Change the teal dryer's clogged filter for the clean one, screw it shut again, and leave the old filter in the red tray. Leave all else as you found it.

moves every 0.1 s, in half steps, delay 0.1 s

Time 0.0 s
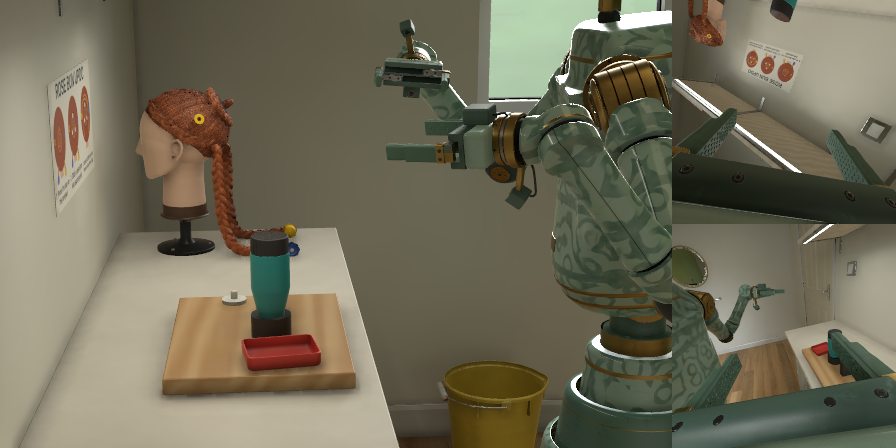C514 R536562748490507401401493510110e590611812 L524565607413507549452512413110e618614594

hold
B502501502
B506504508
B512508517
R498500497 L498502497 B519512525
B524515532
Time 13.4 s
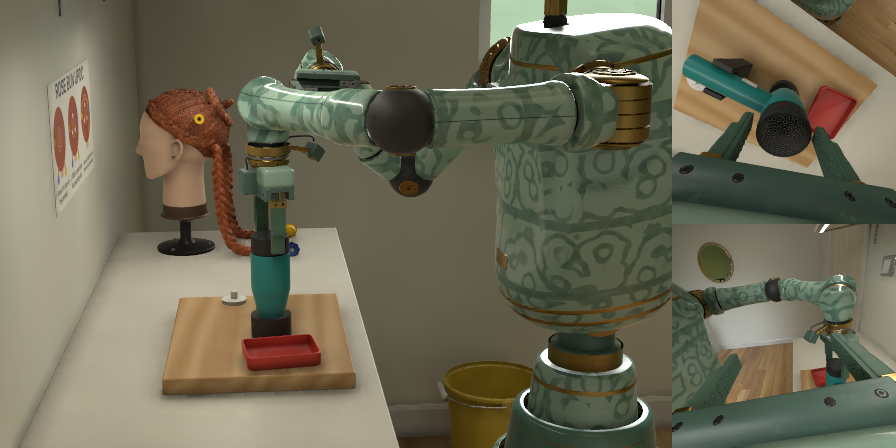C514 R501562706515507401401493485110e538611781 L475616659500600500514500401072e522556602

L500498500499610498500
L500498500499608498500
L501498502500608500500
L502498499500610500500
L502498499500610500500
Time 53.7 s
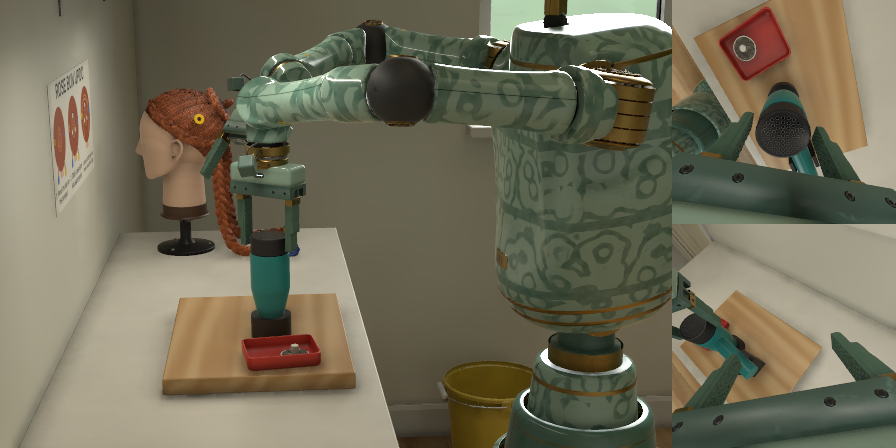C514 R455598702458572445420499560110e519548792 L474616659500600500406500534072e522547604

L503500500501386502500
L502500499501386502500
L500498500501384502500
L502500499501386502500e499520496
L502500499501386502500
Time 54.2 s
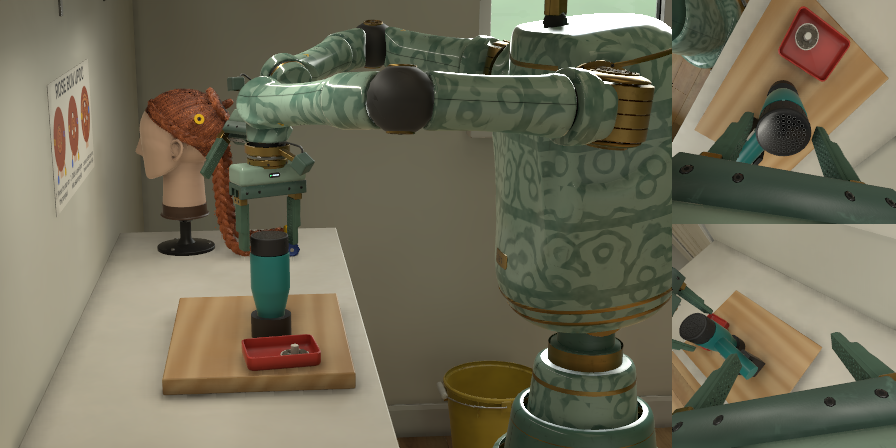C514 R455598702458572445420499560110e519548792 L475616659500600500423500436072e522551603

L502500499500386500500
L501500502500386500500
L501498502501386502500
L503498500501386502500
L502498499500386500500
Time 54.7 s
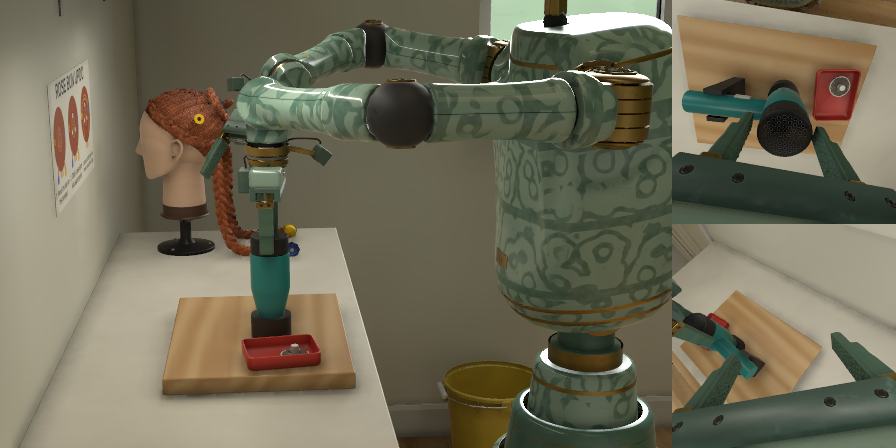C514 R455598702458572445420499560110e519548792 L475616659500600500516500401072e522555603

L500500500500386500500
L501502502500394500500e500524500
L503500500500432500500
L502500499500474500500
L500496500
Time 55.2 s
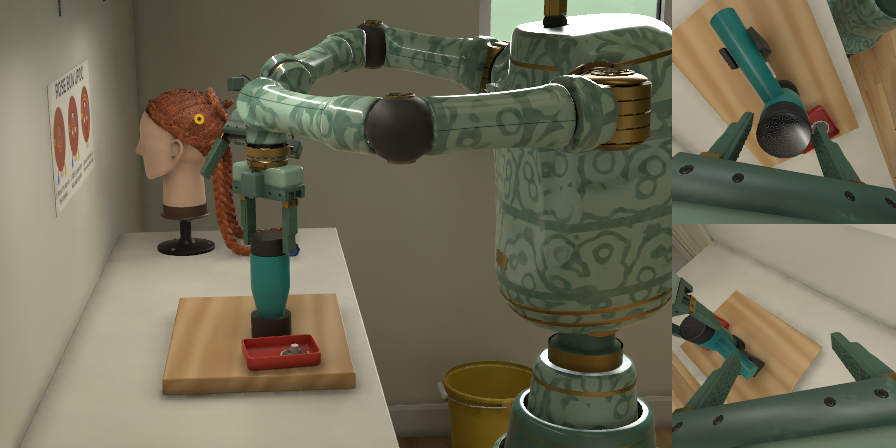C514 R455598702458572445420499560110e519548792 L474616659500600500577500436072e522559603

L501498502500500500460
L501498502500500500460
L502500499500500500460
L502500499500500500490
L502500499500508500490
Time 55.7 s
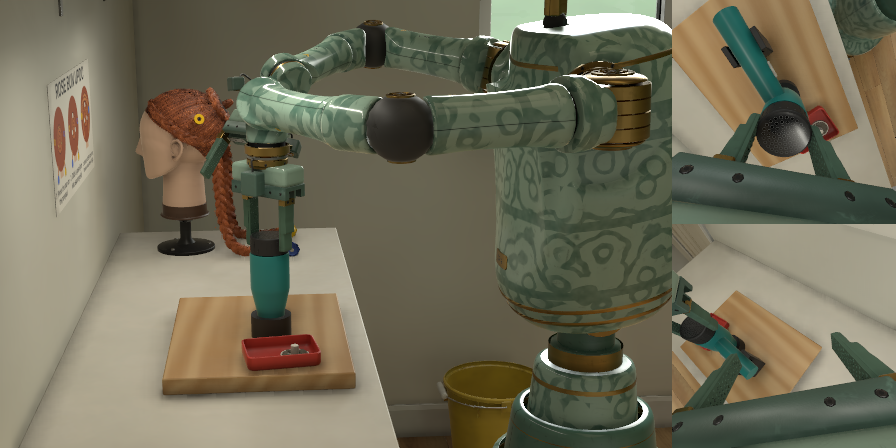C514 R455598702458572445420499560110e519548792 L475616659500600500577500436058e522559603

L500500500500542500490
L500500500500580500500
L500500500498600501500
L502500499498604501500
L502498499499604498500
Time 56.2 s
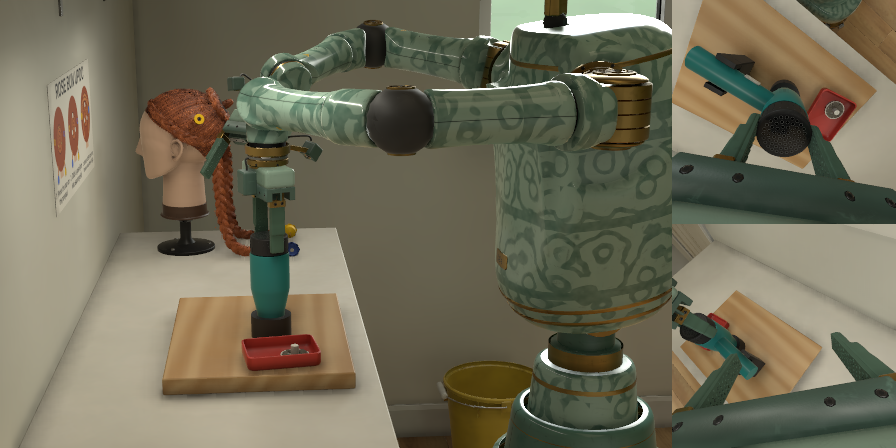C514 R455598702458572445420499560110e519548792 L475616659500600500521500402058e522556603

L500498500499604498500
L500498500498604501500
L502498499498604501500
L502498499498604501500
L500498500497604500500
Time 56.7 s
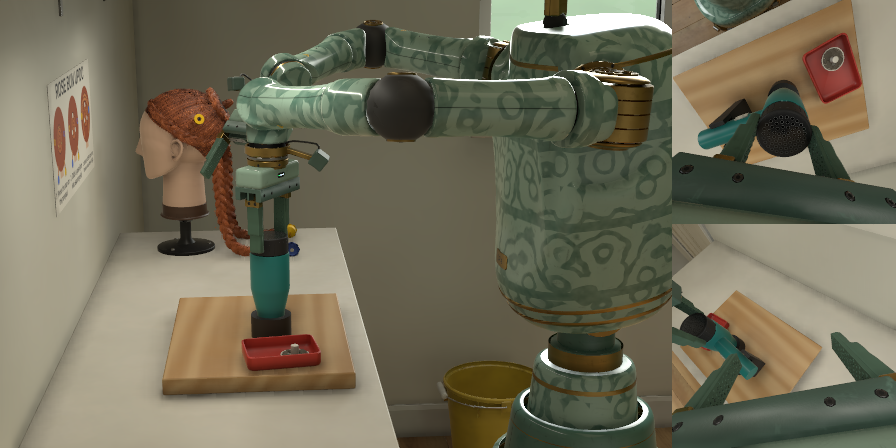C514 R455598702458572445420499560110e519548792 L475616659500600501433501426058e522551603

L500498500497604500500
L500498500498604501500
L502498499498604501500
L500498497498604501500
L499498498498604501500
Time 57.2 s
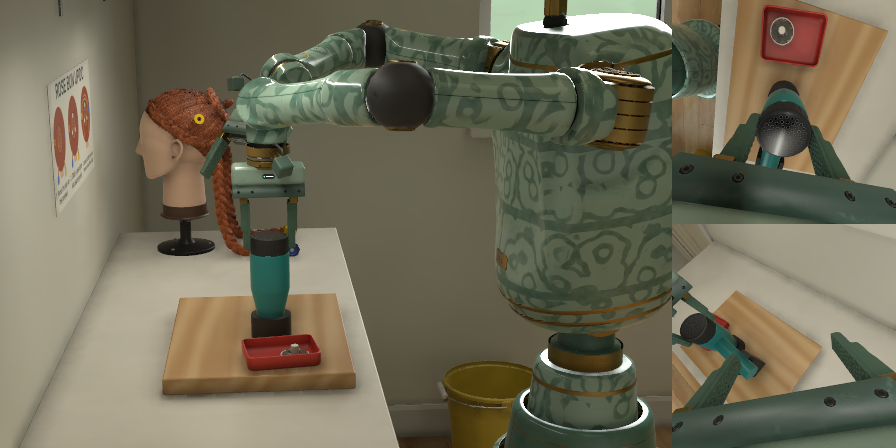C514 R455598702458572445420499560110e519548792 L475616659500600500401500511058e522548604

L499498498498604501500
L500498500498604501500
L500498500498602501500
L500498500498588501500
L500498500498572501500
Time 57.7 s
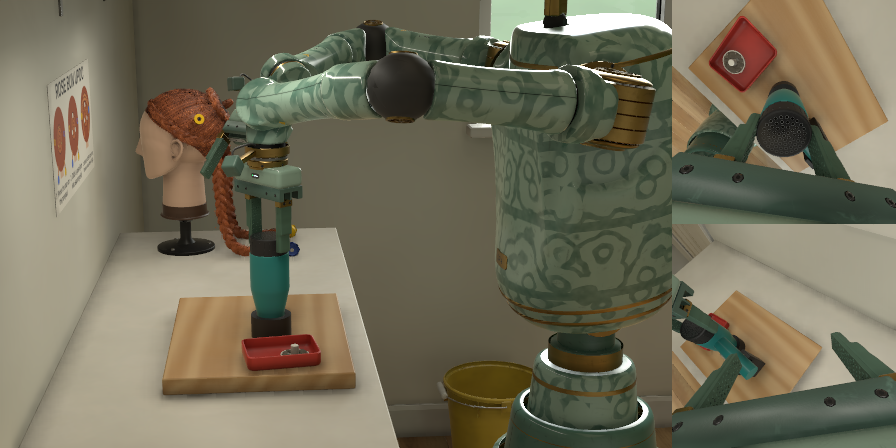C514 R455598702458572445420499560110e519548792 L475616659500600500445500584059e522545605

L501498502500556500500
L503498500500544500500
L503498500500526500500
hold
hold
